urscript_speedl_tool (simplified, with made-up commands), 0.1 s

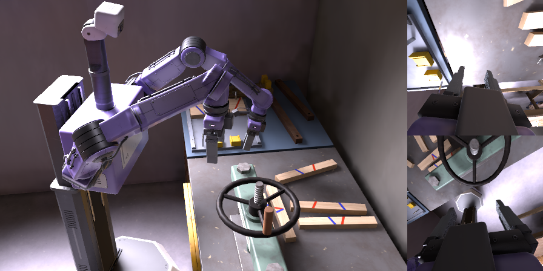R 24 737 1001, 0 100 0, -22 0 -98, 94. L 164 1064 1469, -25 96 -8, -11 -12 -99, 49. Base. Camera 1197, -1 57 82, 100 1 0

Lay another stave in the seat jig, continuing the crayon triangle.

right: speedl(in_tool([0.000, 0.000, 0.000, 0.00, 0.00, 0.00]), a=5)
right: rq_move(0)
left: speedl(in_tool([0.002, 0.258, -0.002, -0.42, -0.20, -1.59]), a=5)
left: rq_move(123)
set_base([0.000, 0.000, 0.00])
